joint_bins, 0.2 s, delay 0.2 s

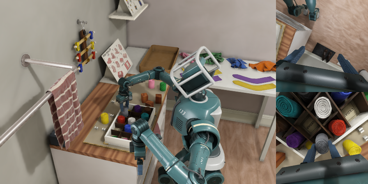R joints 77 65 -75 105 -94 95 -94, 442 -331 113, 0 0 -100, 73 68 0, 39. L joints 113 72 -82 115 -69 113 -132, 351 328 290, -1 -1 -100, 0 100 -1, 110. Torso joints 371. Base. Camera 379 1163 1210, -2 -84 -54, -100 2 0

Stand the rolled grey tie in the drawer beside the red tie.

125 128 127 127 126 124 128 91 128 128 128 128 128 128 128 255 128 128 128 128
